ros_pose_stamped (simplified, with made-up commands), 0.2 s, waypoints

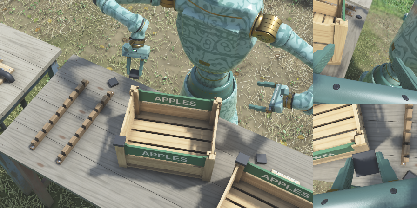R 488 -196 246, 49 15 -86, 30 -96 1, 42. L 343 311 230, 4 -95 -31, -99 -8 11, 110. Base. Camera 1374 426 1553, -49 -29 -82, -48 88 -2
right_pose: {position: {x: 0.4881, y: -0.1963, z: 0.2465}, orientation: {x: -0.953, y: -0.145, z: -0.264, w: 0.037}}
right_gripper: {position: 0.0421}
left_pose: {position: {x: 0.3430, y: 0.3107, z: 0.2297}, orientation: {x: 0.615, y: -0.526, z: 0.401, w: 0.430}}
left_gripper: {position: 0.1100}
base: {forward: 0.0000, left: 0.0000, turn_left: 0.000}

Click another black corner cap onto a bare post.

right_pose: {position: {x: 0.4920, y: -0.1837, z: 0.2560}, orientation: {x: -0.952, y: -0.149, z: -0.263, w: 0.038}}
right_gripper: {position: 0.0322}
left_pose: {position: {x: 0.3429, y: 0.3104, z: 0.2299}, orientation: {x: 0.614, y: -0.527, z: 0.400, w: 0.431}}
base: {forward: -0.0001, left: 0.0001, turn_left: 0.000}
